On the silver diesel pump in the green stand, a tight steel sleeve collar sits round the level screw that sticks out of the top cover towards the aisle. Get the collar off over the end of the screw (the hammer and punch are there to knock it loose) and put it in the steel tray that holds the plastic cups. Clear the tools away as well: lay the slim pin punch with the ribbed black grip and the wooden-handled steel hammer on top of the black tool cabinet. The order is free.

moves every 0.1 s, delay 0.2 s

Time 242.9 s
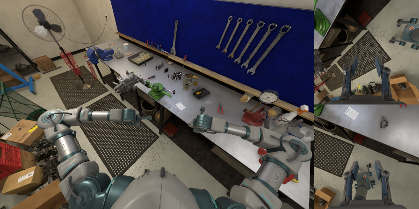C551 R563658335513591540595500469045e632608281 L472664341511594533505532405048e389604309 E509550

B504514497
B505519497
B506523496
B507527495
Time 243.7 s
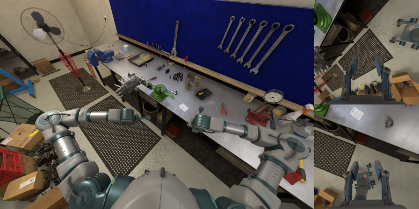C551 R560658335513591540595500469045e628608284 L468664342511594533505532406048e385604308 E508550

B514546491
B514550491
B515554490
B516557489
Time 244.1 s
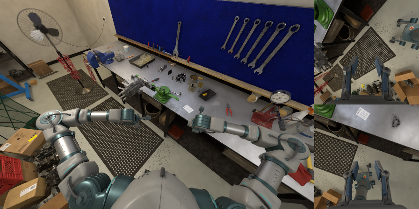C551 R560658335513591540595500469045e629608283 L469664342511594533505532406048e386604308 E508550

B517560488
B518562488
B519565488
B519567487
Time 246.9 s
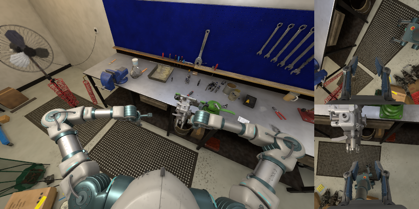C550 R563659345514590540595500469045e632611294 L471665351511594533505533406048e392606320 E508550

B507528494
B507524495
B506519496
B504515497
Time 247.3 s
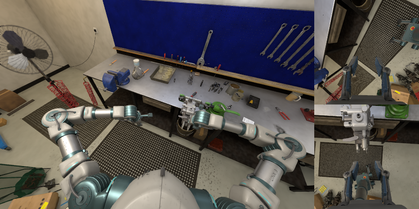C550 R565659344514590540595499469045e633611294 L473665351512594533505533406048e393606321 E509550

B503511498
B502507499
hold
hold
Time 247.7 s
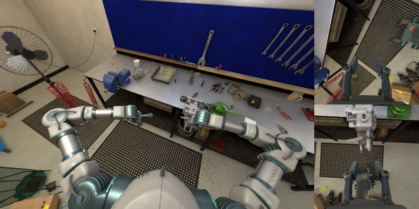C550 R565659344514590540595500469045e632611294 L473665351511594533505533406048e392606322 E508550

hold
hold
hold
hold
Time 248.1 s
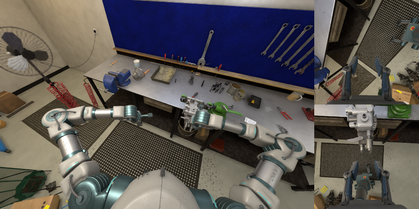C549 R564659345514590540595500469045e630611295 L472665351511594533505533406048e390606323 E508550

hold
hold
hold
hold
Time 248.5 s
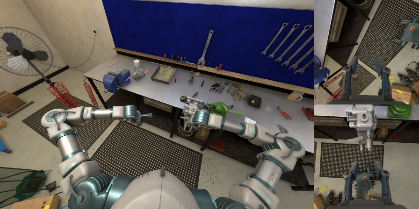C549 R563659345514590540595500469045e629611295 L471665351511594533505533406048e389606322 E508550

R504508506500500500500 L500502502
R507514511
R509521517
R510526522500501500497
R511529523
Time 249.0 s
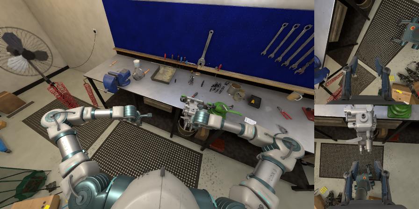C549 R565662346514590541595500469045e630612295 L471665351511594533505533406048e389607322 E508550

R511528523500501501500
R509522519
R506516514
R503509508
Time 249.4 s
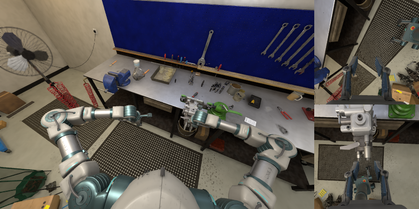C549 R569673355514591540594500467042e629618296 L471665351511594533505533406048e389607322 E508550

hold
hold
R501502502
hold
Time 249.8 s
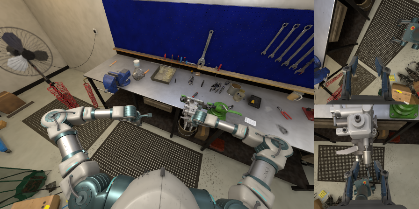C549 R571677358514591540594500467042e629620296 L471665351511594533505533406048e389607322 E508550

R501502504
R500503505
R500504506
R501504505
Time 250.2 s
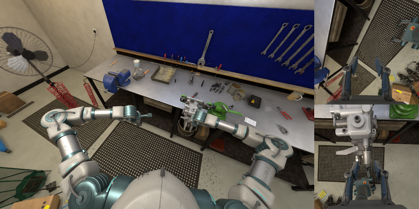C549 R571677358514590540594500467042e629620296 L471665351511594533505533406048e389607322 E508550

hold
hold
R500503502
R501508504
R502515507e507497492
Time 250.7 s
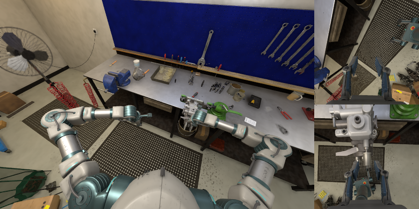C549 R571678359514590540594500467042e628621297 L471665351511594533505533406048e389607322 E508550

R503521509499500500500
R503522510
R503517508
R502511506
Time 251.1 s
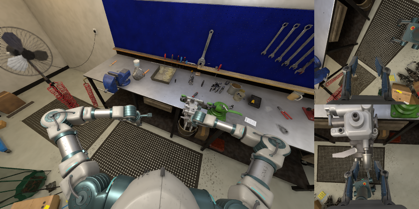C549 R572682361514591540594500467042e628621297 L471664351511594533505533406048e389606322 E508550

R501506504
hold
L501501502
R500502502500500500460
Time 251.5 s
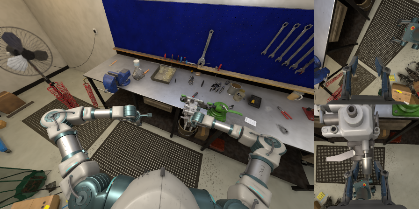C549 R573687363514591540594500467042e627624298 L471664351511594533505533406048e389606322 E508550

R500502502500500500460
R501502502500500500460
R501502502499500500468
hold
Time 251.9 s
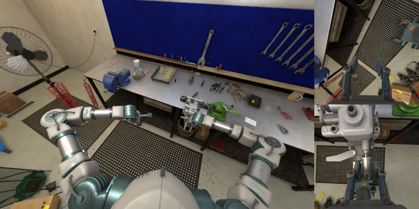C549 R573687362514591540594500467025e627624298 L471664351511594533505533406048e389606322 E508550

hold
R500502503500500500500
hold
hold
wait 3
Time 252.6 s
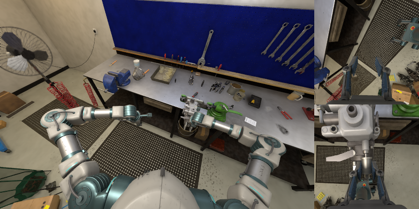C549 R573687363514591540594500467024e627624298 L471664351511594533505533406048e389606322 E508550

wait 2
R499501501
R498500499
R497500496
R496500491
R494500487
R492499482
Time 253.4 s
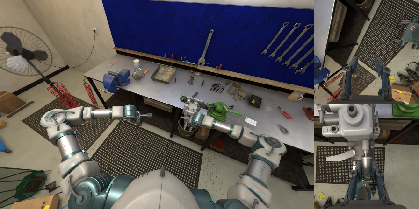C550 R572687361514590540594500467024e627624297 L471665351511594533505532406048e389606320 E508550

R491499478
R489499476
R488499476
R494500486
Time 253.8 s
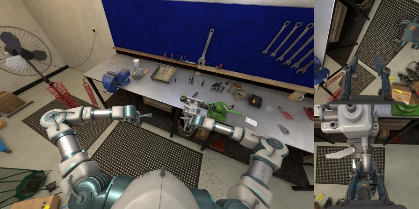C550 R570687355514590540594500467023e627624294 L470665350511594533505532405048e388606319 E508550

R495502491
R496501492
R496492489e508489490
R495480486e507482491
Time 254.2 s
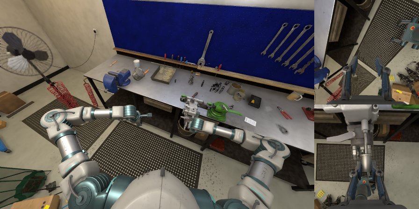C549 R568686350514591540594500467023e629624295 L471664351511594533505533406048e389606322 E508550

R495468488
R496463491
R498466495
R499474498
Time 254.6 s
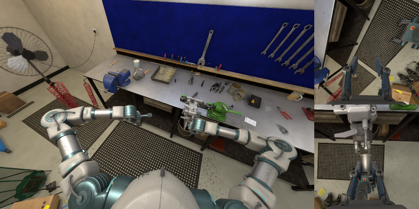C549 R566676345514590540594500467023e631620294 L471665351511594533505533406048e389607322 E508550

R499486500
hold
hold
hold
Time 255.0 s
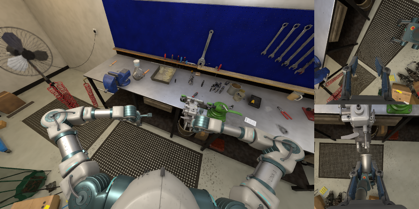C549 R566666342514591540594500467023e631615293 L471665351511594533505533406048e389607322 E508550

hold
hold
R499501503
hold
R499500502
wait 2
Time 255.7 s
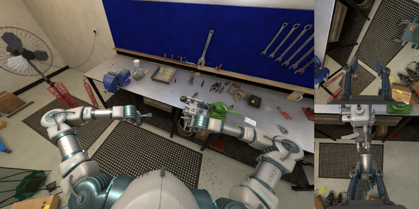C549 R565666343514591540594500467023e631615293 L471665351511594533505533406048e389607322 E508550

hold
B503502501
B509504503
B515507505
B521509507
